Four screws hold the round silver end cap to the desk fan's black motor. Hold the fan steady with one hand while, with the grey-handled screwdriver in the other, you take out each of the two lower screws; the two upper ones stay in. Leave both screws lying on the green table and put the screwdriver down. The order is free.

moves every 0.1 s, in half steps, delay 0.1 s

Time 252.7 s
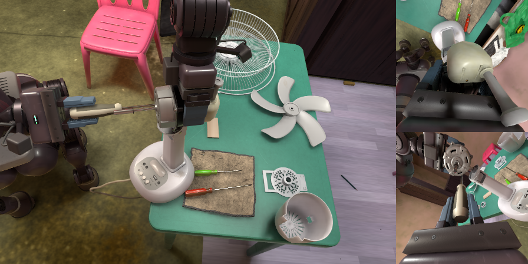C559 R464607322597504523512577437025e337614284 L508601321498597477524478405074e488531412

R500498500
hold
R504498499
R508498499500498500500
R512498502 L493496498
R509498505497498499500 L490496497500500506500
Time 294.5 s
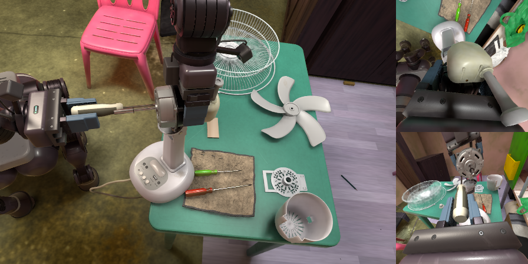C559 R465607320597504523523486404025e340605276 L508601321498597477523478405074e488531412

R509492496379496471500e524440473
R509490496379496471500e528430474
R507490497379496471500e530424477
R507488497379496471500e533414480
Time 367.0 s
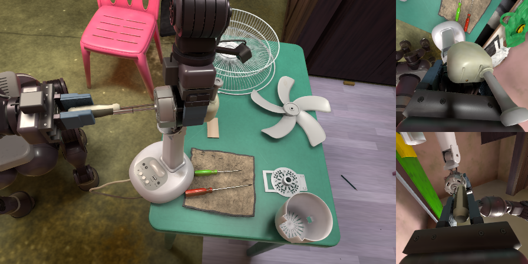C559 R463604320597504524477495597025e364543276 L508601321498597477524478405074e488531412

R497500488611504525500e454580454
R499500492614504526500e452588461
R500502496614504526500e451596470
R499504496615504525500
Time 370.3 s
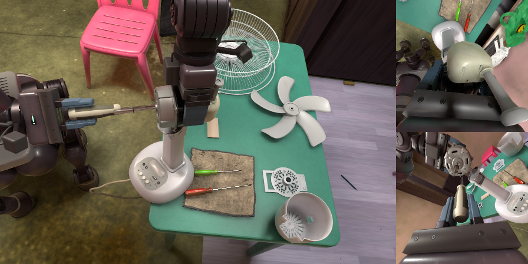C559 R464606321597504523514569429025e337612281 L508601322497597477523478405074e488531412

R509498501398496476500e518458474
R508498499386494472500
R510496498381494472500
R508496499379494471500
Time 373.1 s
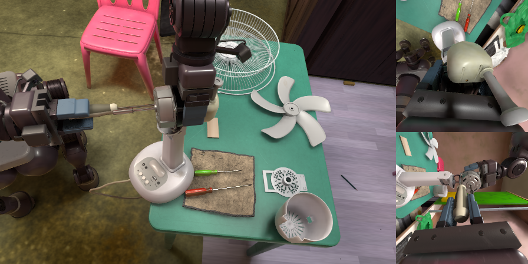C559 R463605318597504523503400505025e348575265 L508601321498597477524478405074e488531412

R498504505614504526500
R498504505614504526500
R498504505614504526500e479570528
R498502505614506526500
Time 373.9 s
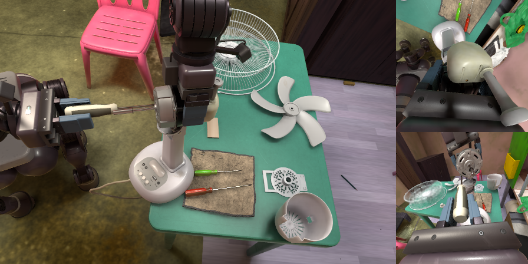C559 R462606320597504523523509403025e338605275 L508601321498597477524478405074e488531412

R498496505597504522500
R499496503569502516500
R499498503540502508500
R500500500517502504500
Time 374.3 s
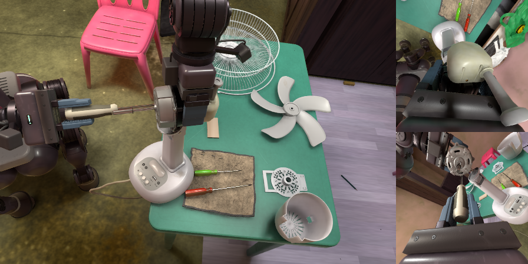C559 R462606321597504524514571431025e336611279 L508601321498597477524478405074e488531412

hold
hold
hold
hold
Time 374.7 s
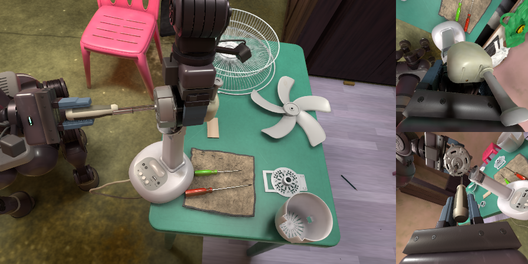C559 R462606321597504523512576437025e336612281 L508601321498597477524478405074e488531412

R486500497
R473500491
R473500476
R484498461501500497500
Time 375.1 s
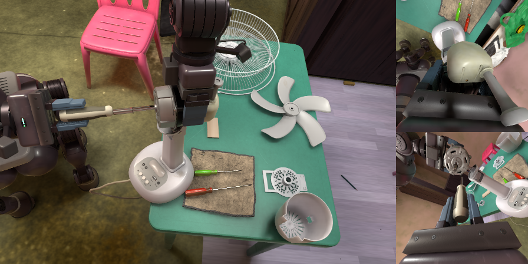C559 R459606320597504523512576436025e334613279 L508601321498597477524478405074e488531412

R498496447
R508498443
R516496448
R519498462
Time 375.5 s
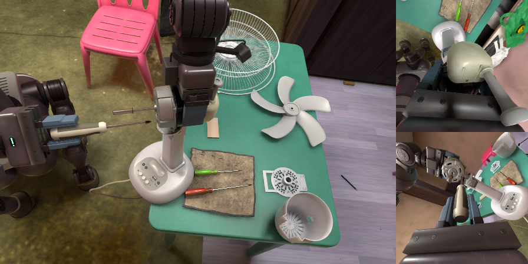C559 R459606309597503523513576437025e331609274 L508601321498597477524478405074e488531412

R525498481
R529500497
R527500504
R522500506
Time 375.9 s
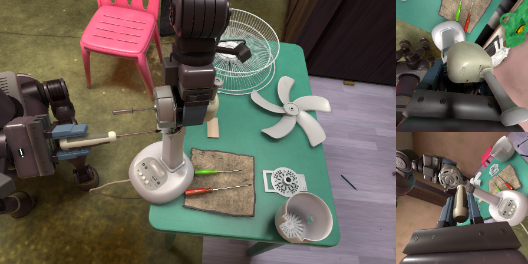C559 R465606306597504523513576437025e335605273 L508601321498597477524478405074e488531412

R512500504
hold
hold
hold
hold
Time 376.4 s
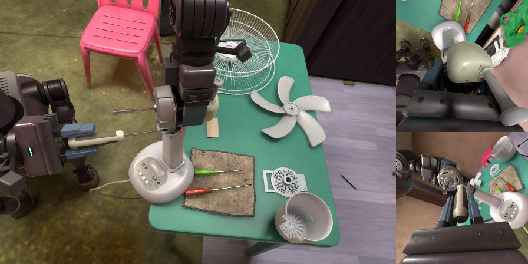C559 R467606306597504523512576437025e338605274 L508601321498597477524478405074e488531412

R504500500
R510500503
R510498504
R508498503 L495496498500502506500
hold
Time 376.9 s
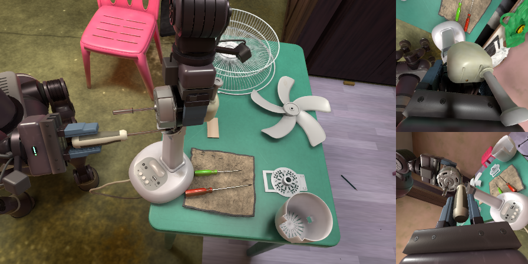C559 R469606307597504523512576437025e339604275 L508601322498597477524478405074e488531412

hold
R503498503 L491496499
hold
R505498502
R510496504 L486494497498504507500
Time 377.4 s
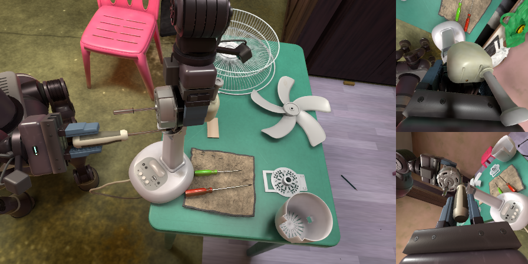C559 R469606307597504523512576437025e340604275 L508601321497597477524478405074e488531412

R518496508 L481494497
R525494514499502498500 L474494493497506510500
R530492516 L468494491498510512500
R530492516 L465492488496512512500
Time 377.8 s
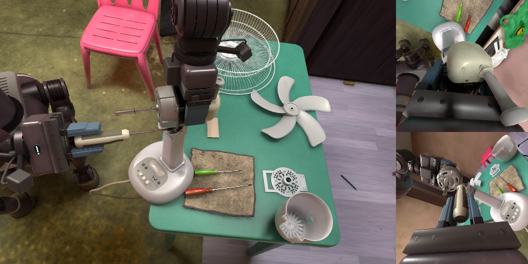C559 R470606307597504523512576436025e340604275 L508601322498597478526479406075e488531412

L465492488
hold
R527492513
hold
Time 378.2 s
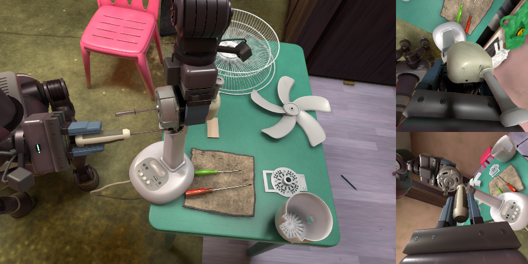C559 R470606308597505523511576436025e340604276 L508601322498598478526479406074e488531412

hold
R528496510454498486500
R528498510406496475500
R529498508382494469500
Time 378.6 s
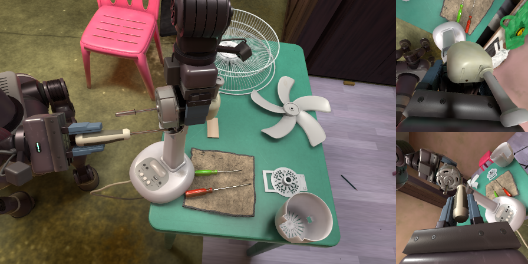C559 R470607307597504522515561422025e341604276 L508601322498598478526479406074e488531412

R528496506378494469500
R528492506376494470500
R528490506376494470500
R523490504376496470500 L470494488496512510500
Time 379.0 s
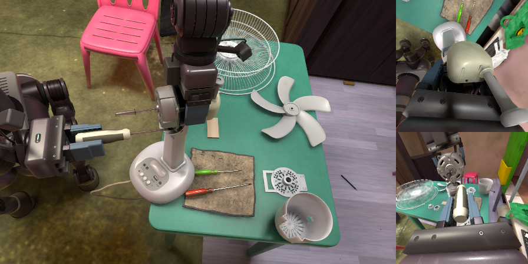C559 R470607306597503523523479405025e341601274 L508601322498598478526479406074e488531412

R516490502376496470500 L474494489496510510500
R511490500376496470500e517472493 L479494491
R508490499378496469500e515466488 L484494493495508509500
R506488498384496469500e515464488 L487494494497506508500
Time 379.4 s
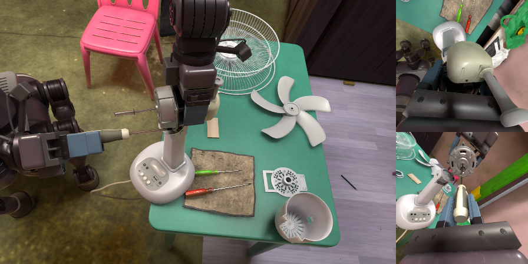C559 R470606305597504524514411458025e342595271 L508601322498598478525479405074e488531412

R503486501389496471500e515460488
R503486501391496470500e518450486
R503488503391496470500 L490496497
R504490505394496471500
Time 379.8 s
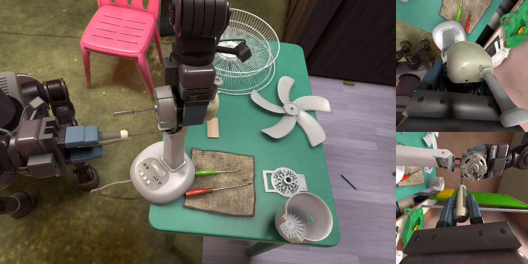C559 R470605304597504524496406535025e344584266 L508601322498597478524479405074e488531412

R504490505394496471500
R505492507392494472500e535420506
R503492507392494472500e539418512 L490496496
R504494509392496472500e540422519 L490496496498502507500
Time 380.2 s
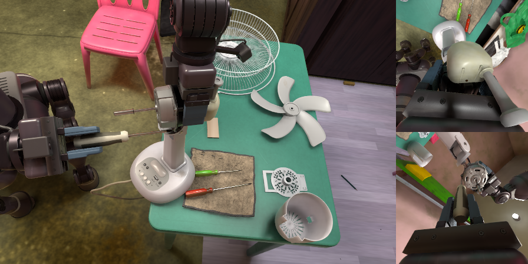C559 R470604305597504524480459589025e350568265 L508601322498597478524479405074e488531412

R504496509393496474500e540432525
R504496509393494474500e540436531
R504498509393494476500e540440536
R504500511404494476500e536450537
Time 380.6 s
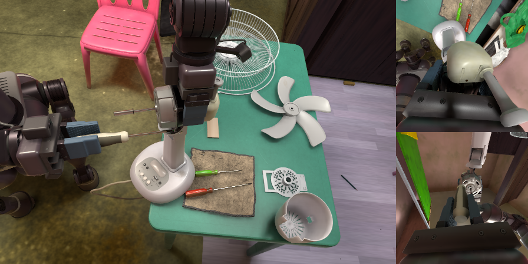C559 R469604306597504523477535591025e357553269 L508601322498597478524479405074e488531412

R504502509421496480500
R497500503452496489500 L494496496
R488498498488496498500 L497496497500500504500
R489496494542500509500
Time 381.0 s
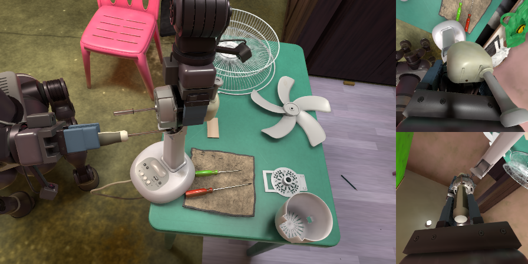C559 R469605307597504523482574565025e363545274 L508601322498597478524479405074e488531412

R494496490588504521500e466542462
R498496490611504525500e461558462
R501496491615502525500e459566467
R499498492615504525500e459574473
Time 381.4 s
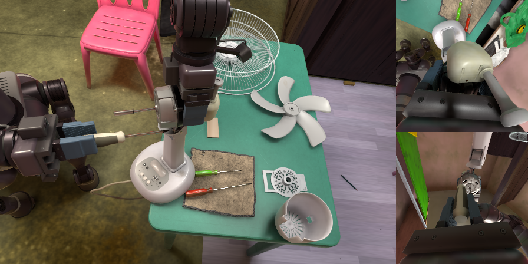C559 R468604305597504524476520595025e357552268 L508601322498597478524479405074e488531412

R499500492616504527500e460578479
R500502494616504527500e460584486
R500504496616504527500
R499504498615504525500
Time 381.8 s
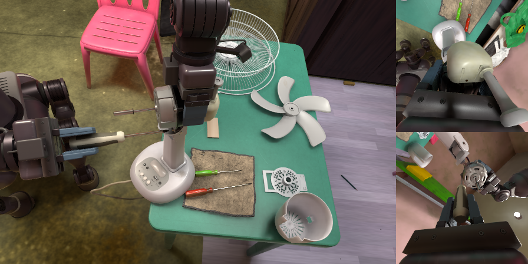C559 R468604304597504524483439577025e349568264 L508601321498597478524479405074e488531412

R499502498615504525500e468590513
R498504501615504525500
R499504503614504526500
R499508503614504528500
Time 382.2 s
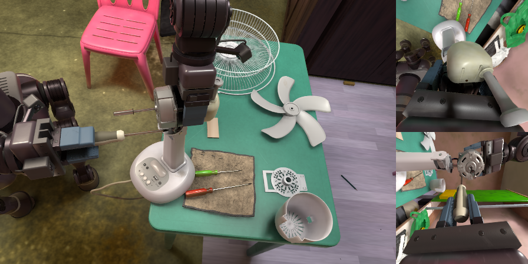C559 R468605304597503524501400506025e342587266 L508601321498597478524479405074e488531412

R501506502614504528500
R499506503615504525500
R498504505615504525500
R498504505614504526500
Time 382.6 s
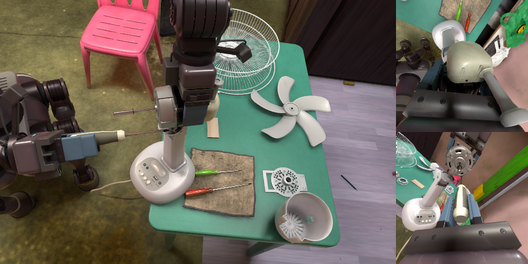C559 R468607304597502523518431430025e340597270 L508601321498597478524479405074e488531412

R498502507614504526500
R497500508614504526500
R497500508614504526500
R498498505614504526500
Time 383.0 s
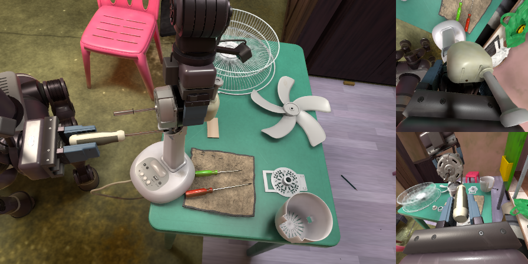C559 R468607305597503523522508403025e339602273 L508601322498597478524479405074e488531412

R498496505609502525500
R497496503585502520500
R498496501555502513500
R500498500526502505500
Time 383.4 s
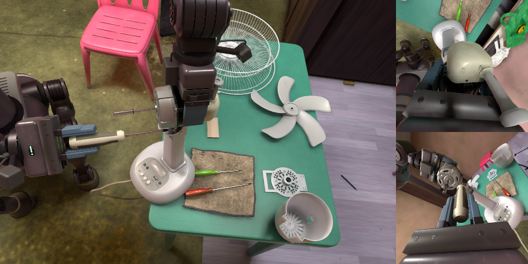C559 R467606306597503523514571431025e338605275 L508601321498597478524479405074e488531412

R500500500509500501500
hold
hold
R506502500499498498500
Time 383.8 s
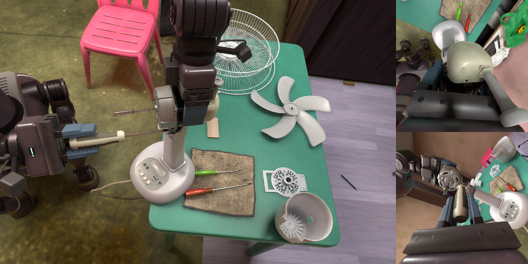C559 R468606306597503523513577437025e338605276 L508601321498597478524479405074e488531412

R512504502
R512502504501498497500 L495496498498502505500
R510498504497500497500 L490496497
R508498503478500494500
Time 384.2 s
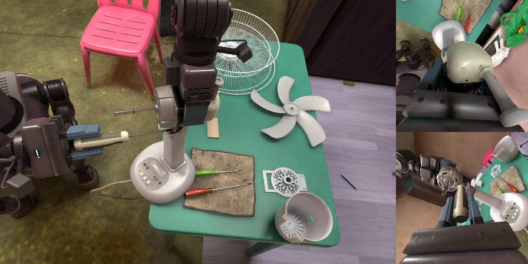C559 R469607306597501524515577437025e340605276 L508601322497597477524479405074e488531412

R508498503454500488500
R509498501428498481500
R509498501409498476500
R510498498393498474500
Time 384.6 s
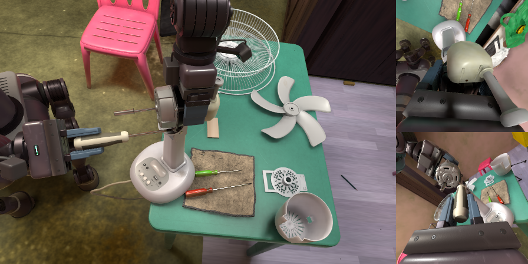C559 R469607306597501524521546414025e340605276 L508601322497597477525479405074e488531412

R510498498385498470500
R510496498380498470500
R510494498380498468500
R509492501378498469500
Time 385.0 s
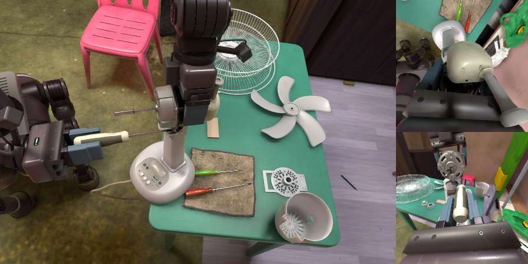C559 R470608305597501524523465409025e340603275 L508601322497597477525479405074e488531412

R509492501378498469500
R510490503380498470500e512478493
R510490503380498470500e515472488
R508488503379498471500e516464485
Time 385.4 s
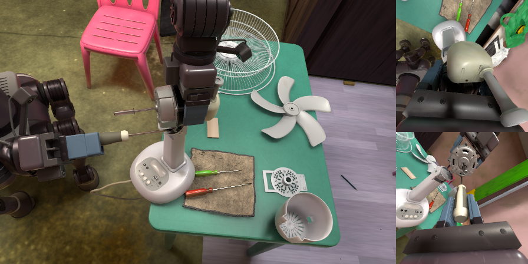C559 R470606304597501525509406469025e341600273 L508601322498597477525479405074e488531412

R507488506378498469500e517454484
R506488504378498469500e523432478
R506490504378496469500e530416477
R506492504380498470500e534408482 L490496496498504507500
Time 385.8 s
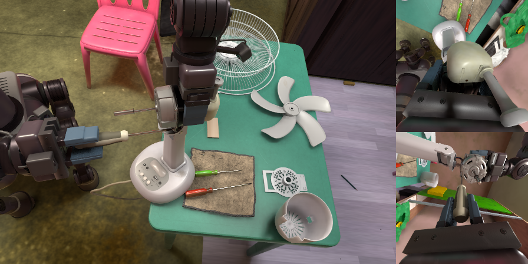C559 R470605304597502525488415551025e343590268 L508601322498597477525479405074e488531412

R507494506380498470500e539406491
R507494506378498469500e541410501
R505496507378498469500e540416510
R506498509380498470500e542420518
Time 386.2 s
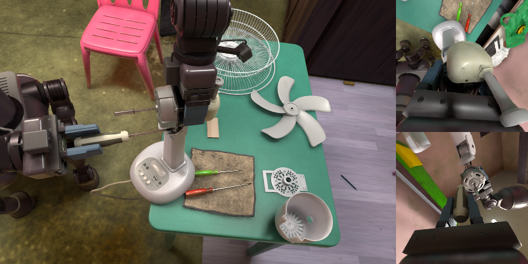C559 R470605305597502525475487596025e349571265 L508601322497597478524479405074e488531412

R506498510382500469500e544428523
R508500510393500474500e541438527
R506500509411498477500e532452526
R498500501445498487500 L490496496500502504500
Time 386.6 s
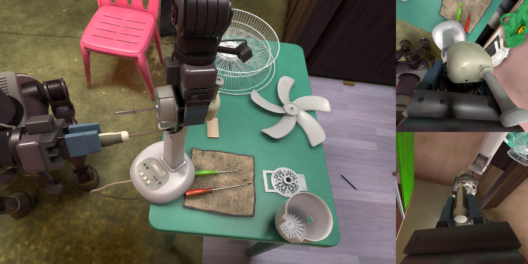C559 R469605307597502524480562575025e357557268 L508601322497597477525479405074e488531412

R490498497486500497500 L493496498
R491496495543500511500 L497496499
R496496491588502521500
R498496490610502527500e464560475
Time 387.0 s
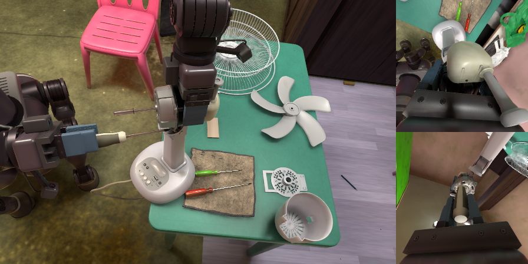C559 R468605306597502525478558579025e357555268 L508601322497597477524479405074e488531412

R499496492614502528500e465564482
R500496494614502528500e464570486 L496496500498500505500
R501498491614502528500
R500500494615502530500 L497496499
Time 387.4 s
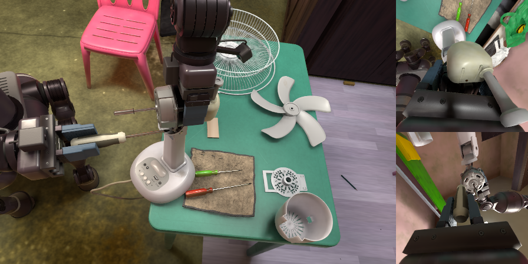C559 R468604304597503525476477594025e349568264 L508601322497597477524478405074e488531412

R499502496617504529500
R500502500615504530500
R501502502614504528500
R500504500614504528500 L497496499498500507500
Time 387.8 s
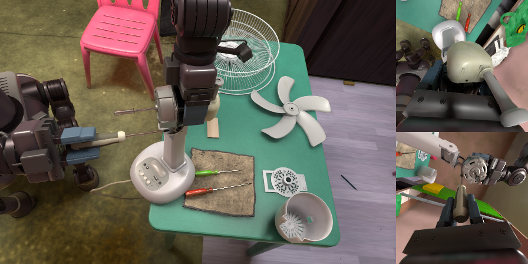C559 R469604303597503525491411546025e343586266 L508601322497597477524478405074e488531412

R500506500614504528500
R500506500614504528500
R499506503614504528500 L496496500498500505500
R497504503612504528500
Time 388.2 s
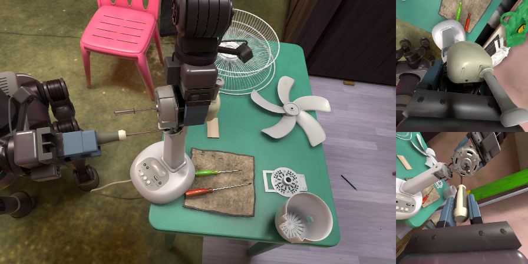C559 R469606303597502525511407465025e340596270 L508601322497597477524478405074e488531412

R498504505612504528500
R498502505612504528500 L497496499498500507500
R498502507615504530500
R498498507615504530500
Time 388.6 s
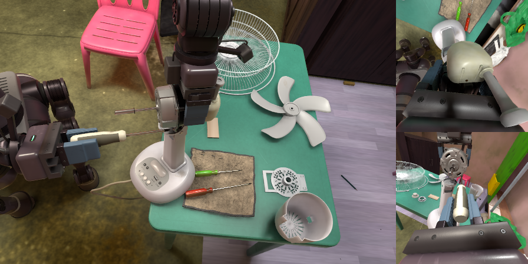C559 R469607304597503524524466409025e340600272 L508601322496597477524478405074e488531412

R497500508614504528500 L496496500498500505500
R496498506614506528500
R498496505609506525500e498510507
R500494504584504521500
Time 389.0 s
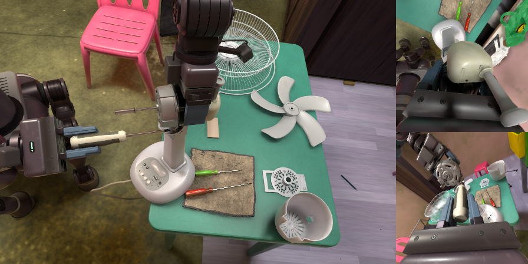C559 R468606306597504524519549415025e339603274 L508601322496597476524478406074e488531413

R499496503557502514500
R498498501529500508500
hold
hold
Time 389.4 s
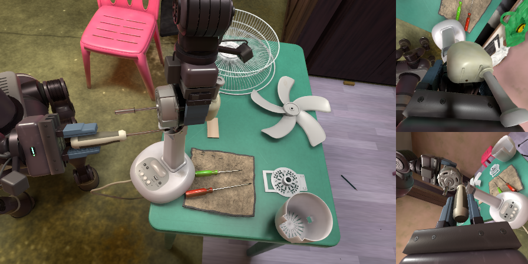C559 R468606306597504524512576437025e339603274 L508601322496597476524478406074e488531413

hold
R504500500 L495496498
R510500503
R511500506 L492496497498502507500
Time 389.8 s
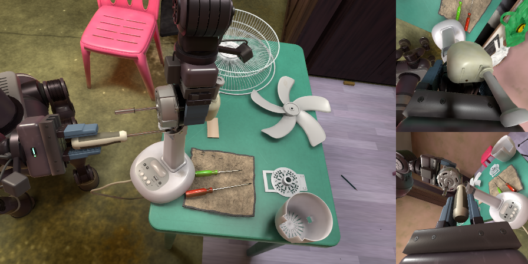C559 R469606306597504524512576436025e339602274 L508601322496597476524478406074e488531413

R509498505497500497500 L490496497
R506498504480498493500
R508498503457498489500
R507500502431496482500
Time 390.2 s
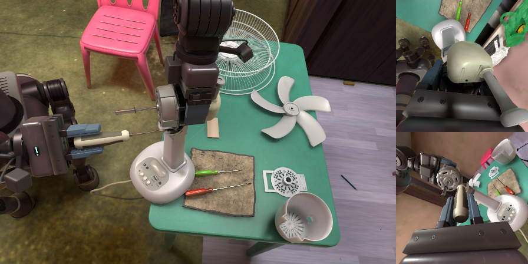C559 R470606306597504524515570430025e340603275 L508601322496597476525478406074e488531413

R509500501409496476500
R508500499392494472500
R508498499383494471500
R508496499379494471500
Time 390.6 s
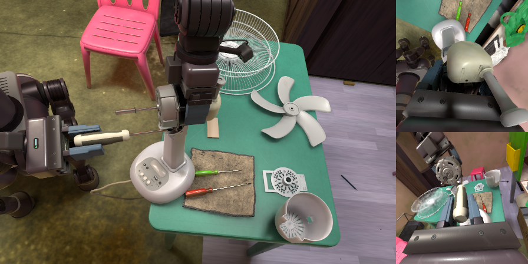C559 R470607305597503524524508403025e341601274 L508601322496597476525478406074e488531413

R508496499379494471500
R508494499380494470500 L487496494498504507500
R508494499380494470500
R509492501378494469500
